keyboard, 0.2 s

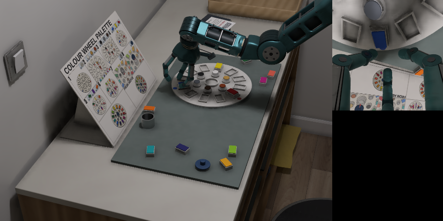R 10 1058 1657, -33 95 -2, -37 -15 -92, 42, tips 0 -30 152, 27 16 152, -23 13 152. Base. Camera 1121, -1 58 81, 100 3 0

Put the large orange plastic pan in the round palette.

> a23 r2 s28 e4 j5 index -1 0 0
